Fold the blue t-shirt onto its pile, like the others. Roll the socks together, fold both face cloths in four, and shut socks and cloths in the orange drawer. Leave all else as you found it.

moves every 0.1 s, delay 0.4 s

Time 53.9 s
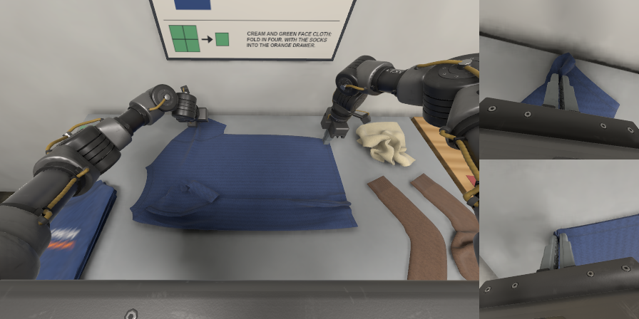C554 R583650383500600500501500400005e597553329 L455648410500582558600500501005e414590320 E500554

Le512520488
Le514519488
Le514518489
Le515516489
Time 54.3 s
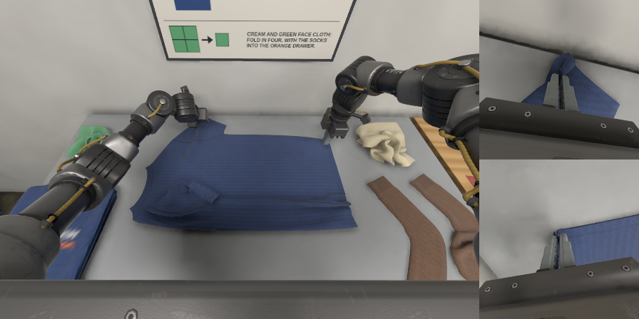C554 R583650383500600500501500400005e597553329 L455648410500582558600499501005e417600315 E500554

Le516515489
Le516513490
R500501499 L499497498500500501500
R500497498501500500500 L499487495
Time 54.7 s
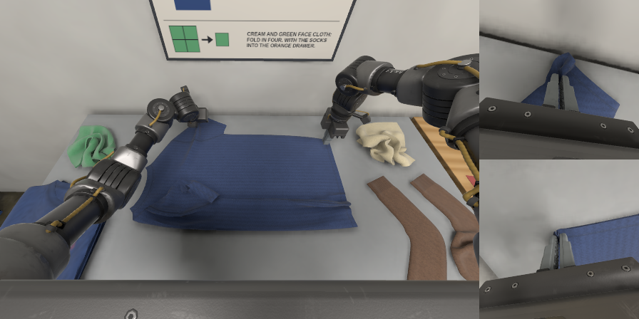C554 R583650383500600500501500400005e597553329 L455648410500582558600499501005e423608310 E500554

R500493497502500500500 L498478492
R500490495502501500500 L500475488501500500500
R500489493503500500500 L500474485502500500500
R500489493504500500500 L499475484502500500500
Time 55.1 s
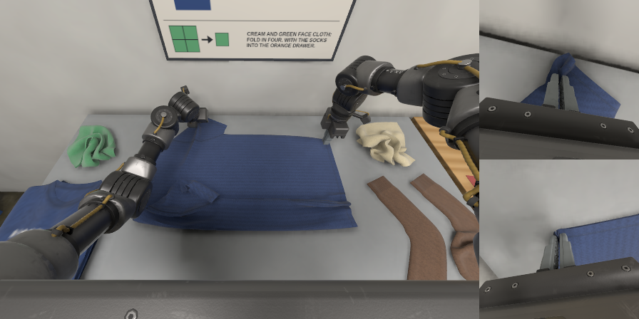C554 R583650383500600500501500400005e597553329 L454648409500582558600500501005e429613306 E500554

R500489493504500500500 L499475482502500501500
R500490491504500500500 L500474479503500501500
R500489490504500500500 L500476476503500500500
R500489489505500500500 L500477473503500500500
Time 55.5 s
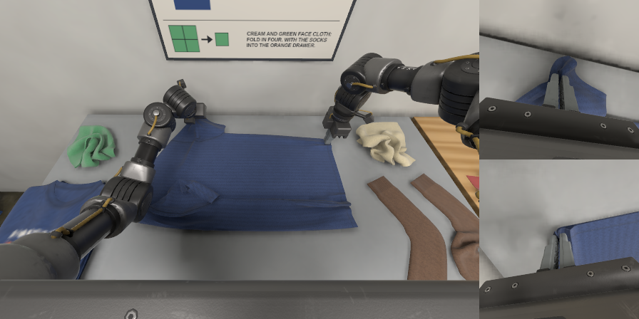C554 R583646380500600504501504400004e603549327 L454638404500581559600500501005e430616303 E500554

R500491488505500500500 L500478470503500500500
R500492487506500501500 L500479468504500500500
R500492487507500501500 L500481466504500500500e515515478
R500493486507500500500 L500482463504500500500e514514477
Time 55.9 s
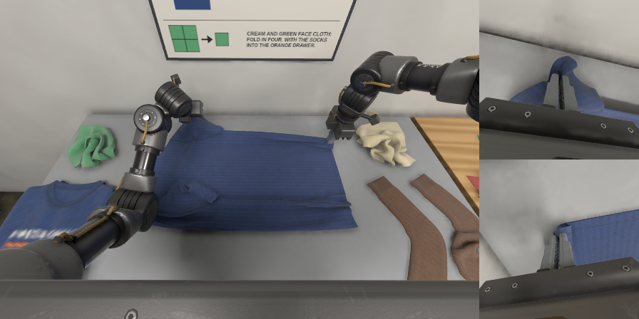C554 R583641377500599510501510401004e611545322 L454627395499578562600501500005e434620298 E500554

R500495485506500500500 L500485462504500500500e512513476
R500496485506500500500 L499489463505499500500
R500499485507500500500 L500497466504499500500
R499502486507500500500 L500506469503500500500
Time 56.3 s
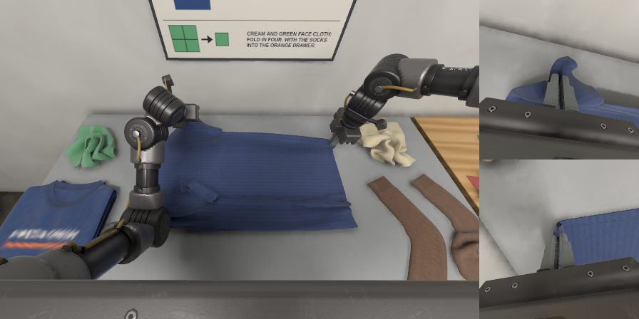C554 R583637371499598520500520402004e620543317 L454617381500574567600500500005e441627290 E500554

R499505487507500500500 L500514471503500500500
R499507487506500500500 L500520472503500500500
R500508487506500500500 L500524475503500500500
R500509488507500500500 L500525476503501500500
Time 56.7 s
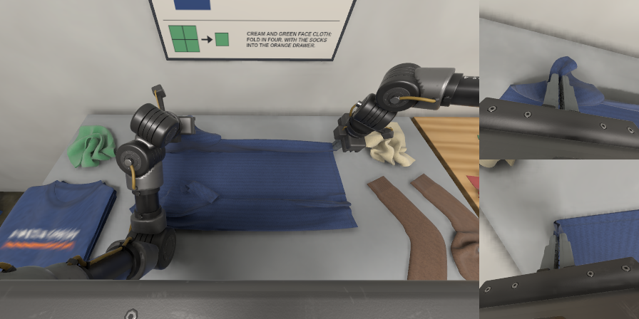C554 R583636366500596528501528404004e627543311 L454613367499570572600500501005e445633279 E500554

R498498502499500500500 L500499501500500499500
hold
hold
hold
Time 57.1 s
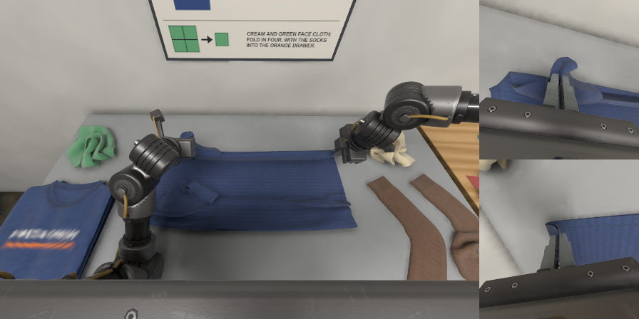C554 R582639359499592539500539408004e632546307 L455619354499566575600500501005e437638266 E500554

hold
L500501501
hold
hold
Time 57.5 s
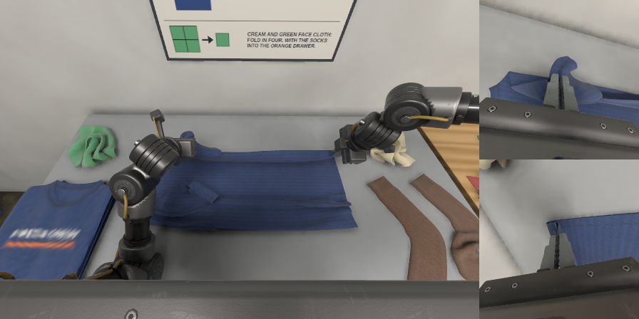C554 R583638360499592539500539408004e632546308 L455619355499566575600499501005e438638267 E500554

hold
hold
hold
hold
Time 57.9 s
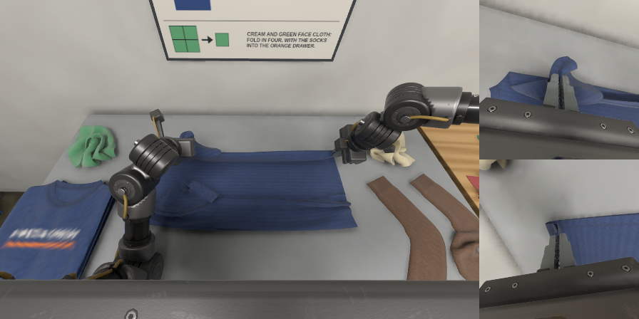C554 R583638360499592539500539408004e632546308 L455619355499566575600500501005e438638267 E500554

R500501501
hold
Re499498501 Le495496498
hold
Re499497501 Le491493498
Re499497501 Le489492497
R499499500e498496502 L499500499e487491497
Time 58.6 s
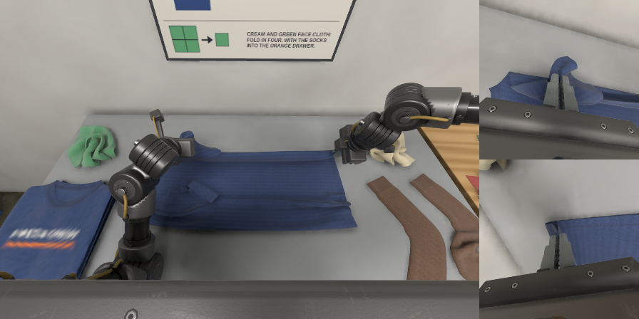C554 R583638360499592539500539408004e632546308 L455619355499566575600499501005e438638267 E500554

Re498497502 Le486491497
Re499497501 Le485490499
R500501500e499497501 Le483489500
R501501499e499496501 Le482487501
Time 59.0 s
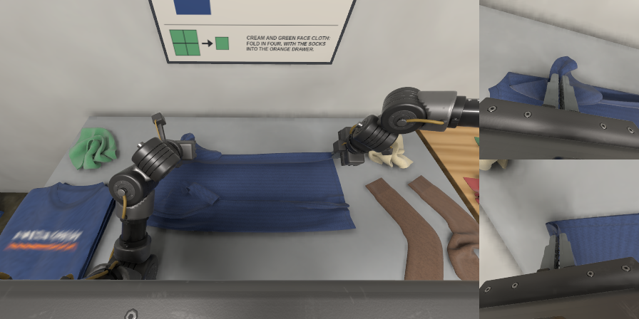C554 R583641360499592538500538408004e632548308 L455622355499566575600499501005e434639266 E500554

Re499496501 Le479485502
Re499496501 L500500500e477483504
Re498496501 Le475481506
R500500500e498496501 Le472479508
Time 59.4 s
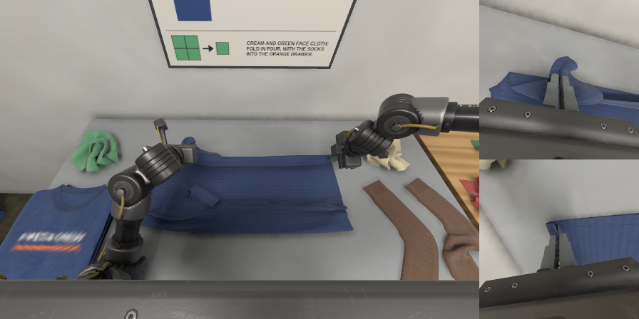C554 R582646360499592538500538408004e631551308 L455626355499566575600500501005e428639265 E500554

Re498496501 Le471477511
Re498495501 Le470473514
Re498495501 Le469470517
Re498496501 L501501500e469467520
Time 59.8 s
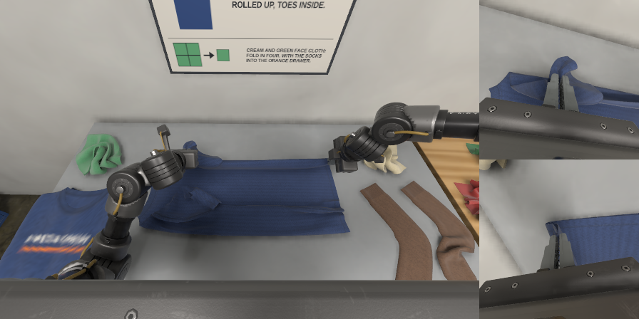C554 R582652360499592538500538408004e630555308 L455632355499566575600500502005e417637266 E500554

Re498496501 Le471464523
Re498496501 L500501500e473460526
Re498496501 Le476458527
Re498497501 Le480457527
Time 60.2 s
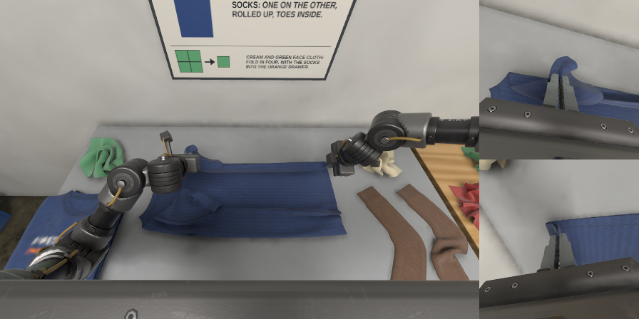C554 R583657360499592538500538408004e629558309 L455637355499566575600500501005e403630273 E500554

Re498497501 Le484458527
Re498497500 L500501500e488461524
Re498497500 L499501500e492465521
Re499497500 Le495471517
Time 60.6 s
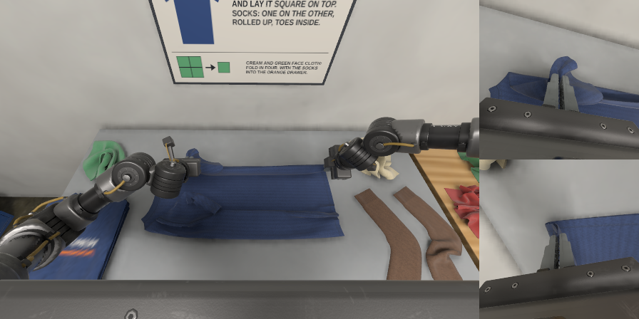C554 R582662360499592538500538408004e629561309 L455642355499566575600500501005e391617284 E500554

Le497476513
R500499500 Le499482510
Le499486507
Le500491504
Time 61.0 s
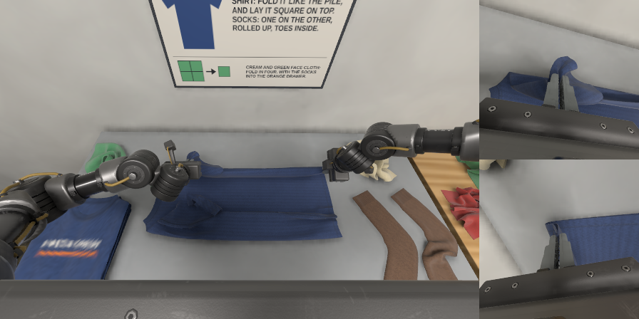C554 R582666360499592538500538408004e628564309 L455646355499566575600500501005e385603296 E500554

hold
hold
hold
hold
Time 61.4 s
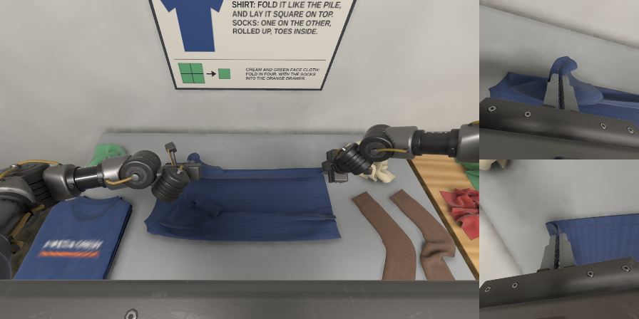C554 R582668360499592538500538408004e627565309 L455648355499566575600499501005e384596301 E500554

R500503494502500500500 L499512488497500500500
R501507489505500499500 L499524477494500501500
R501509488506500499500 L499527474492500501500
R500508489506500500500 L500524477492500500500
R500506491505500500500 L499522480494500500500
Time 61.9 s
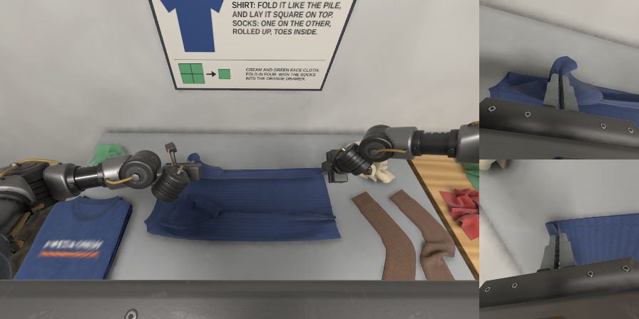C554 R582668360499592538500538408004e627565309 L455649355500566575600499501005e384595301 E500554

R501506492504500500500 L500519483496500500500
R500506494503500500500 L500518485496500500500
R500506494503500500500 L500517486496500500500
R500505494503500500500 L499516486496500500500
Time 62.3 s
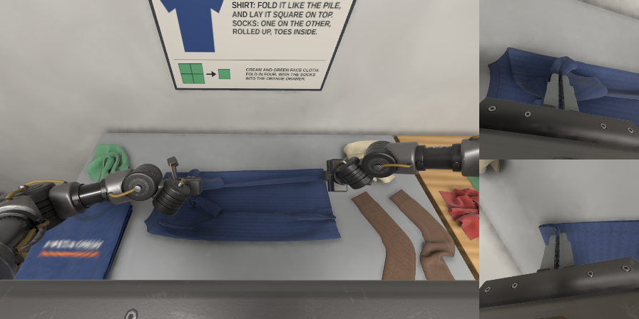C554 R583672355500589546501546411004e630569306 L455660344499575567600500501005e385605293 E500554

R500504495503500500500 L499514487496501500500
R500503496503500500500 L500512489496501500500
R501503498503500500500 L500509493496500500500
L500506495
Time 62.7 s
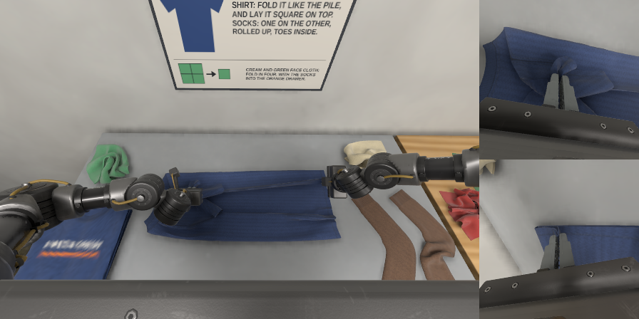C554 R583674352500586550501550414004e632572303 L455668337499578562600500501005e385605293 E500554

hold
hold
hold
hold
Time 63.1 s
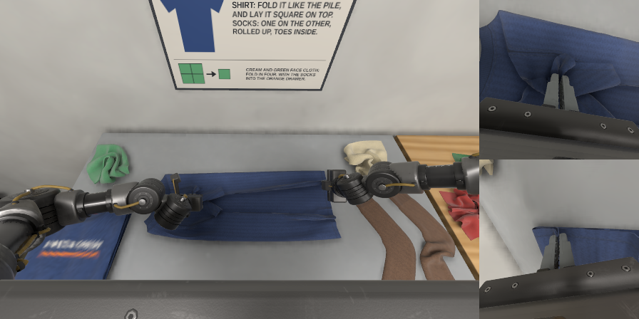C554 R583676350500584554501554416004e633574301 L455673333500582558600500501005e385607291 E500554

hold
hold
L499500499
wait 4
R499501493496500500500 L501503500498500500500
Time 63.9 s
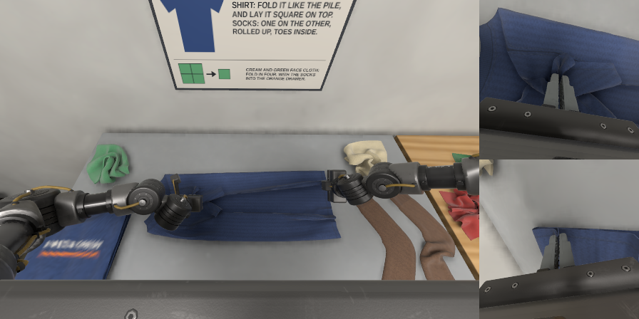C554 R583676351500584554501554416004e633574301 L455673333500582558600500501005e385607291 E500554

R498502487491500500500 L502506499496500500500
R498501488490500500500 L501506498495500500500
R500501491490500500500 L499505499496500500500
R501501494490500500500 L500504499497500500500
R501501496491500500500 L500503499497500501500
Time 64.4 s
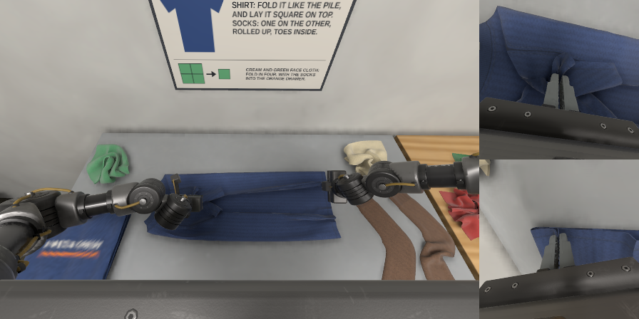C554 R583676349500585552501552415004e633574301 L455674333500582557600500501005e385609290 E500554

R500501497
R500501499498500500500 L500501499499500500500
hold
hold
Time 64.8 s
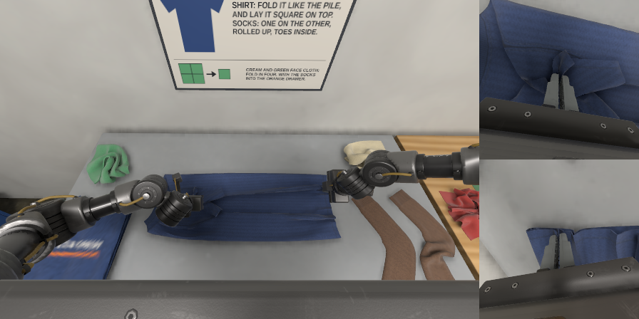C554 R583676345500592539501539408004e631571304 L455676332500586552600500500005e388614287 E500554

hold
R500500499500500500505 L500501500500500500507
R500500499500500500513 L499501500500500500518
R501500499
R500499499499500500509 L499500500499500500526
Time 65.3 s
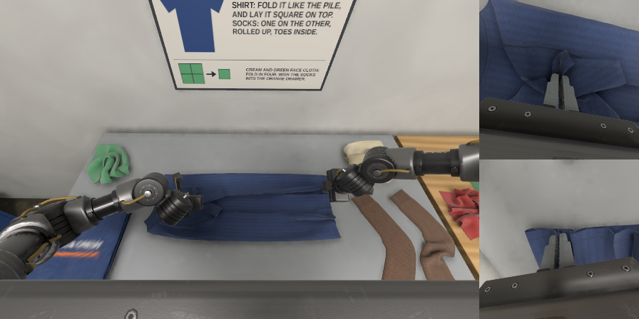C554 R583677345500594535501535406004e630571305 L455676332500587550600500500005e390615286 E500554

R500498498
R500498497500500500508 L501500500500500500506
R500495496499500500500e500494502 L504496497499500500500e508496511
R500492494497500500500 L502492496497500500500e513489525
